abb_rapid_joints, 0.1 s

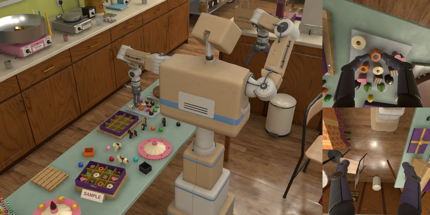R joints 138 7 -113 82 -84 49 68, 385 -139 427, 0 0 -100, 0 100 0, 126, tips 0 -74 146, 0 74 147. L joints 81 80 -122 76 -49 7 -73, 241 621 33, 0 0 -100, 95 30 0, 26, tips 0 20 147, 0 -22 147. Torso joints 630. Base. Camera -1415 -617 1298, 71 45 -54, 52 -85 -3
T_ROB_R: MoveAbsJ [137.9,7.2,-112.6,81.9,-84.0,48.6,67.6], vmax, fine, tool0;
T_ROB_R: g_MoveTo 126.1;
T_ROB_R: Set_thumb [0.0,-74.4,146.1];
T_ROB_R: Set_index [0.0,73.6,146.7];
T_ROB_L: MoveAbsJ [80.7,80.3,-122.4,76.5,-48.8,7.3,-72.9], vmax, fine, tool0;
T_ROB_L: g_MoveTo 25.6;
T_ROB_L: Set_thumb [0.0,20.3,146.7];
T_ROB_L: Set_index [0.0,-21.8,146.9];
Set_torso [629.7];
Set_base [0.0,0.0,0.0];

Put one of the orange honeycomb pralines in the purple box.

T_ROB_L: g_MoveTo 9.9;
T_ROB_L: Set_thumb [0.0,18.1,145.5];
T_ROB_L: Set_index [0.0,-16.9,144.9];
Set_base [0.2,0.0,0.0];
